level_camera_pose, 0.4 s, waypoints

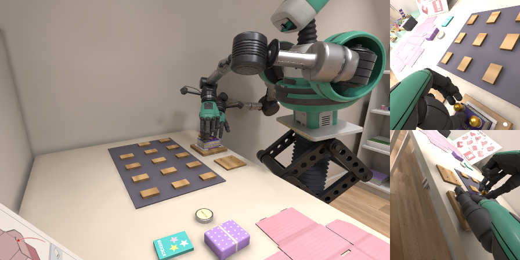R 110 361 979, -6 96 -28, -19 -29 -94, 28, tips 55 104 74, 26 141 100, 4 153 102, -18 145 97, -40 124 84. L 37 299 847, 0 100 -2, 2 2 100, 19, tips 15 -30 124, 23 -64 125, 6 -65 126, -10 -40 66, -21 -39 60. Base. Camera 362, 0 31 95, 100 1 0
R527590495494596472481471406028t500500500i500500500m500500500r500500500l500500500 L509575462500600498502502600019t500500500i500500500m500500500r500500500l500500500 B500500500

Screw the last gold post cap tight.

R527592495496597476481476405013i501503497m500482515 L509575462500600498503502600010t500496500i500504500m500506499l500500499
